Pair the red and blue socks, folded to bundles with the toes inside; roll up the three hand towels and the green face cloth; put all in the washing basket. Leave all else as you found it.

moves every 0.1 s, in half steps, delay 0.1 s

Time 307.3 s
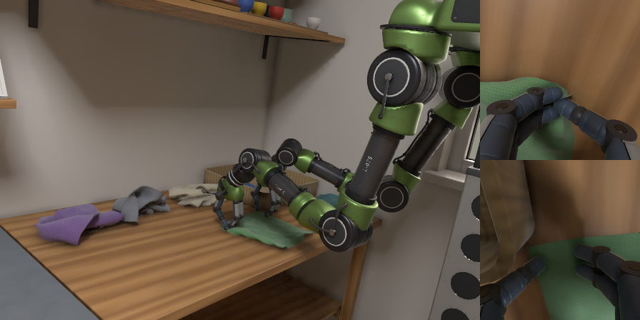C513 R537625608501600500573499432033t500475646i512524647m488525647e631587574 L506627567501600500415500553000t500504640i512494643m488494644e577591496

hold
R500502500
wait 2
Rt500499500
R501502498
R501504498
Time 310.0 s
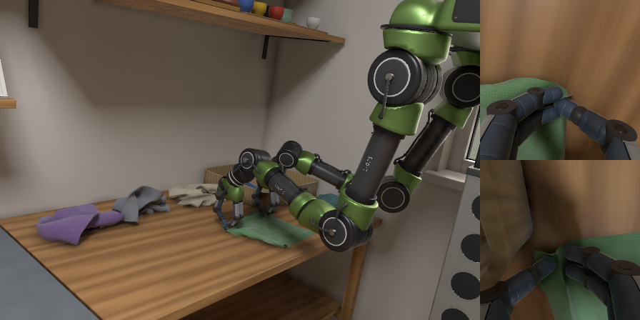C513 R537627608500600500573500432011t500486644i512514645m488513645e632587574 L506627567501600500415500553000t500504640i512494643m488494644e577591496

Rt500493502i500506501m500507501
R504506498t500496502i500504501m500505501
Rt500496502i500504501
Rt500500501i500500501m500499500
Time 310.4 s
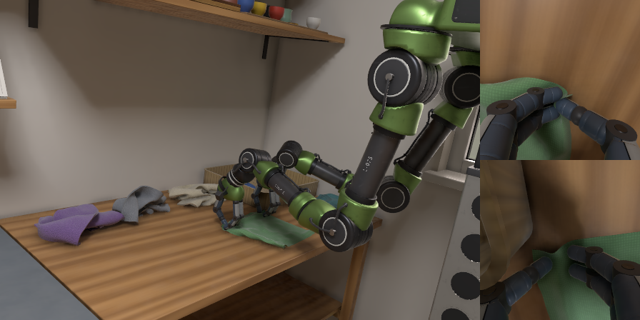C513 R537627608500600500573500432017t500483644i512517646m488517646e632587574 L506627567501600500415500553000t500504640i512494643m488494644e577591496

R504508498t500504499i500496499m500495499
Rt500508497i500493498m500492498
R504506498
Rt500506498i500494499m500494499
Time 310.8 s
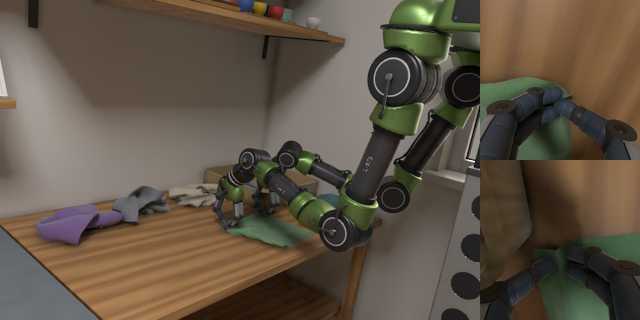C513 R537627608500600500573500432009t500487643i512513645m488513645e632587574 L506627567501600500415500553000t500504640i512494643m488494644e577591496

R503504499t500505499i500495499m500495499
R503504499
R503504499t500500501i500499501m500499501
Rt500498501i500501501m500500501
R503506499t500497502i500502502m500501502
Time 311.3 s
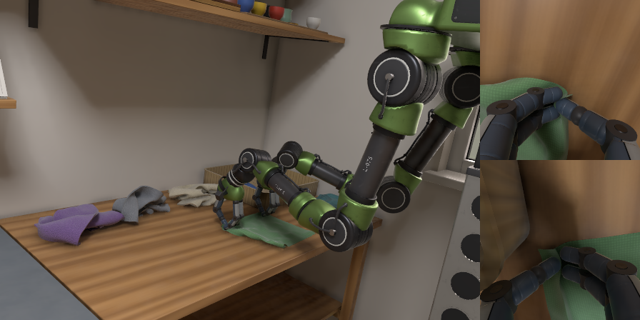C513 R538627608500600500573500432000t500492642i512509644m488509644e632587574 L506627567501600500415500553000t500504640i512494643m488494644e577591496

hold
Rt500497502
R503506499t500499501i500501501m500501501
Rt500503500i500498500m500498500
R506506499t500506498i500495499m500495499
Rt500511495i500491497m500491497
Rt500514493i500488495m500488495
R504506498t500519490i500485493m500485493
Rt500519489i500484493m500484493
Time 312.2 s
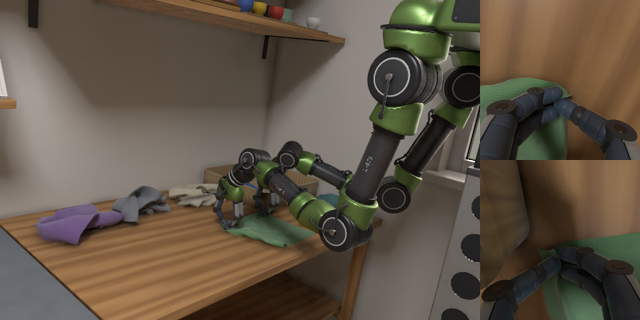C513 R538627607500600500573500432000t500492643i512507645m488507645e633587574 L506627567501600500415500553000t500504640i512494643m488494644e577591496

Rt500520489
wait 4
R510482495503500502500 L505478496502500504500
R515460491504500505500 L510454492506500506500
R518438487506500509500m500485492 L514434490508500510500
R519430486508500510500m500484492 L516428486508500510500
